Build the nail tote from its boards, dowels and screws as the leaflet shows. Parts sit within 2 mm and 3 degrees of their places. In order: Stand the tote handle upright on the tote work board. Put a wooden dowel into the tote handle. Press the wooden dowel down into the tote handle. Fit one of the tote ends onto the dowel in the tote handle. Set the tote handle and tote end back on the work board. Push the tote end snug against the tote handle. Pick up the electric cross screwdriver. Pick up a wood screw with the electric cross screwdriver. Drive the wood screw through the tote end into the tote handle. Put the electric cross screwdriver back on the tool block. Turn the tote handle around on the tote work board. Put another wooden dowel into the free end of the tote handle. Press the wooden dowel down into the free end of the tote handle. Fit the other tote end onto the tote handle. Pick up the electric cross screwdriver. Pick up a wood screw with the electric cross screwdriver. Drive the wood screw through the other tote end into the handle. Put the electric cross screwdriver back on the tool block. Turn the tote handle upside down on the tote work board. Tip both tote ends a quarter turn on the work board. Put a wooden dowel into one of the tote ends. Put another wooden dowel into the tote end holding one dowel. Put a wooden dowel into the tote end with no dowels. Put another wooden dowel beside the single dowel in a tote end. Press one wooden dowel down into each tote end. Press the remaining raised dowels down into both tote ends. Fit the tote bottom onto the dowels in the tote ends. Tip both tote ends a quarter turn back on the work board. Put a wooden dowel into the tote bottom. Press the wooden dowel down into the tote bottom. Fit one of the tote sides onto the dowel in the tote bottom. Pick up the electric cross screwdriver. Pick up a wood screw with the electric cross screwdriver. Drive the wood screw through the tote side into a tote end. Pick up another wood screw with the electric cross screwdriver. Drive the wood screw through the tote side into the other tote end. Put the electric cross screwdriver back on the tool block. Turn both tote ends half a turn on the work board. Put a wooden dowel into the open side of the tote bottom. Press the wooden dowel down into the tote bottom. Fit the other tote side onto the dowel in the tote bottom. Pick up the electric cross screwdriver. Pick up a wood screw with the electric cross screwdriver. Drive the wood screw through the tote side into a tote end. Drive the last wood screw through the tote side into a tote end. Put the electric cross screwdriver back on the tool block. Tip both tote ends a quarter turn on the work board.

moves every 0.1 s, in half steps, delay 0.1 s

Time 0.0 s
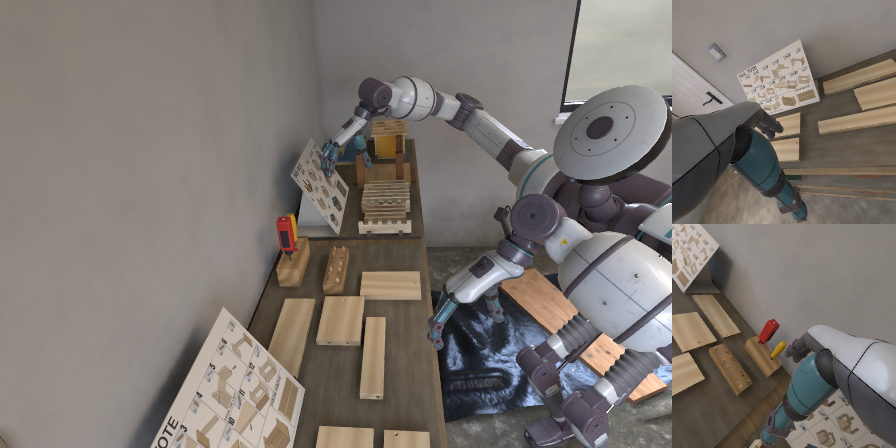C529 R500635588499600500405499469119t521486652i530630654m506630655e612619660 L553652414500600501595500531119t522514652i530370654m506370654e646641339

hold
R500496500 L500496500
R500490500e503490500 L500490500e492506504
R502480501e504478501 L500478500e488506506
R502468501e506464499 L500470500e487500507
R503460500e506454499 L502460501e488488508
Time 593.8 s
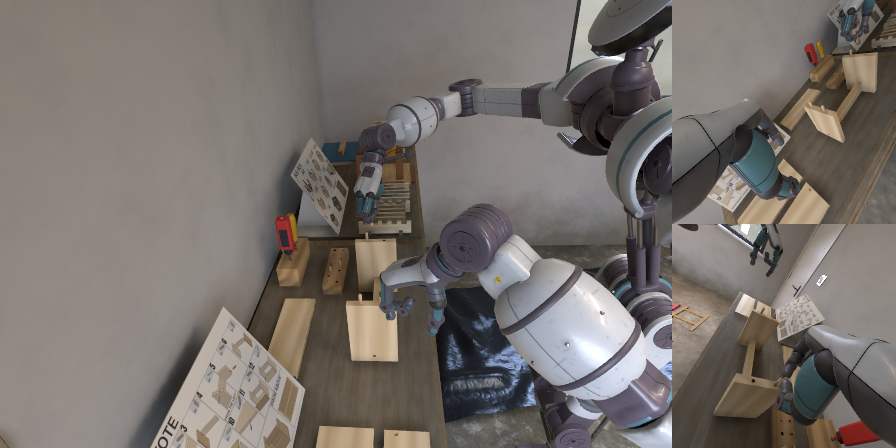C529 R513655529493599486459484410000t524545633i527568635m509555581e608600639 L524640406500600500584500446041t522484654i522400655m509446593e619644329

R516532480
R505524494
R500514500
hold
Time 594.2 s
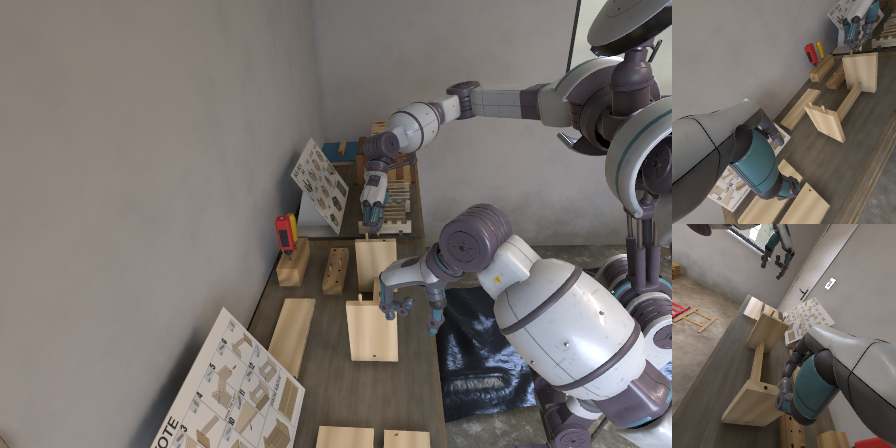C529 R516660525494599485462484409000t524545633i527568635m509555581e607602637 L524639406500600500584500446041t522484654i522400655m509446593e619644329

hold
hold
R506504499
R514506498
R520510498
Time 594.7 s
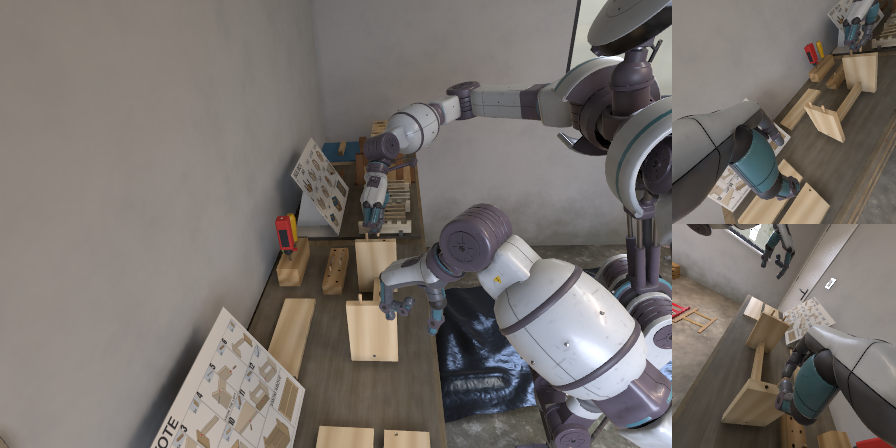C529 R517661525494599485462484409000t524545633i527568635m509555581e607602637 L524640406500600500584500446041t522484654i522400655m509446593e619644329

R521510496
R515512497
R507510498
hold
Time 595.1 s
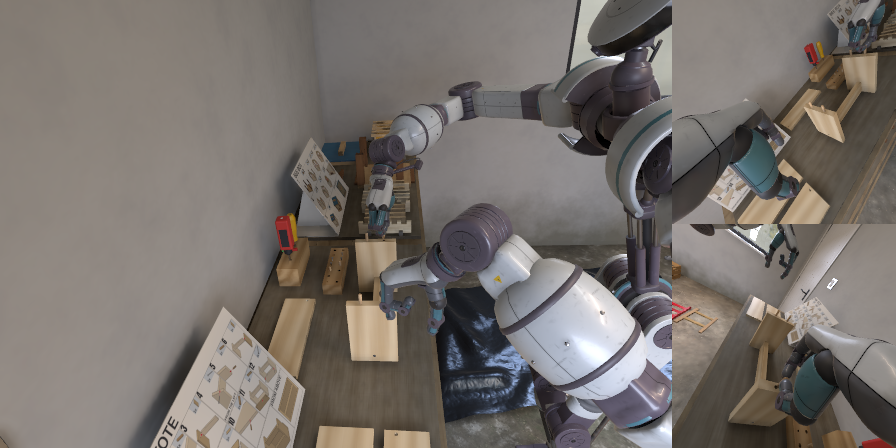C529 R520663525493599485462484409000t524545633i527568635m509555581e609603638 L524639406500600500584500446041t522484654i522400655m509446593e619644329

hold
hold
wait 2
R500502500
R501504498
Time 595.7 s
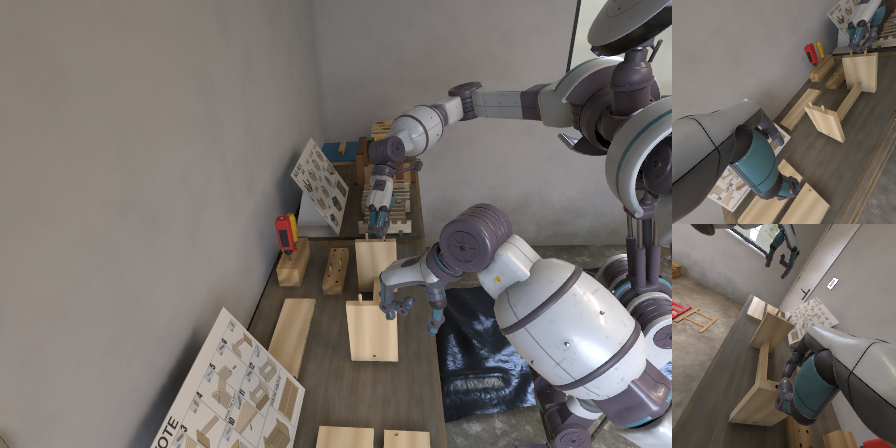C529 R520663525494599485462484409000t524545633i527568635m509555581e609603638 L524639406500600500584500446041t522484654i522400655m509446593e619644329

R503506500
R502506501
R500506500
R500506500
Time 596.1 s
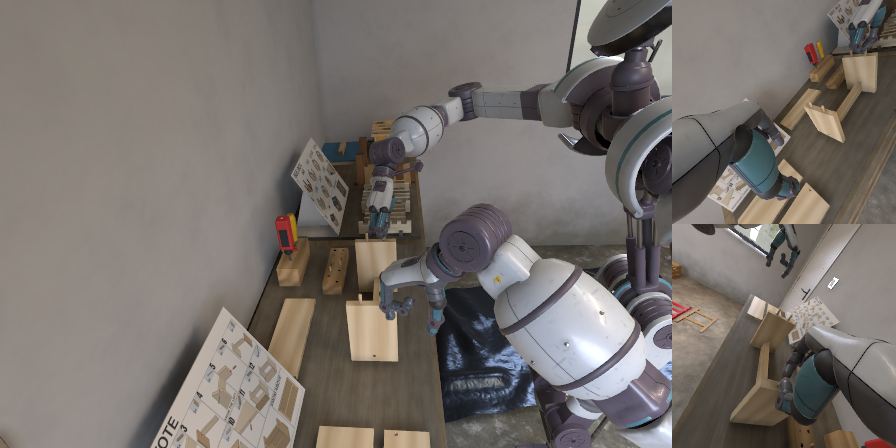C529 R520664525494599485462484409000t524545633i527568635m509555581e609604638 L524640406500600500584500446041t522484654i522400655m509446593e619644329

R500506500
hold
R500504500
hold
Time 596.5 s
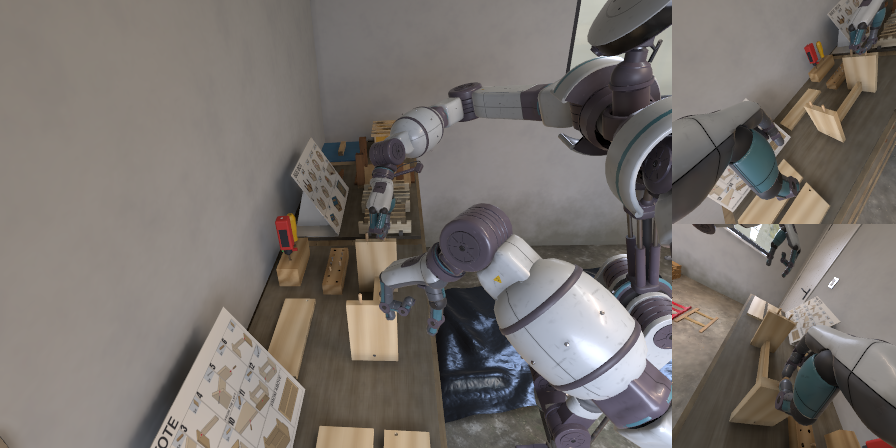C529 R520665525494599485462484409000t524545633i527568635m509555581e609604638 L524639406500600500584500446041t522484654i522400655m509446593e619644329

R500504500
R500500500
hold
hold
